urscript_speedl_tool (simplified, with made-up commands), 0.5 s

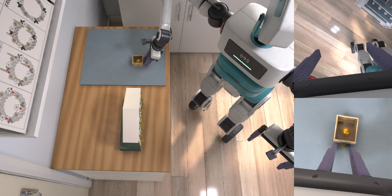R -48 1251 760, -38 93 2, 4 0 100, 36. L 414 943 169, 0 100 0, -65 0 76, 128. Base. Camera 2126, -3 92 39, 100 3 0

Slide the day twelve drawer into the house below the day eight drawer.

right: speedl(in_tool([0.000, 0.000, 0.000, 0.00, 0.00, 0.00]), a=5)
right: rq_move(255)
left: speedl(in_tool([0.000, 0.000, 0.000, 0.00, 0.00, 0.00]), a=5)
left: rq_move(0)
set_base([0.000, 0.000, 0.000])
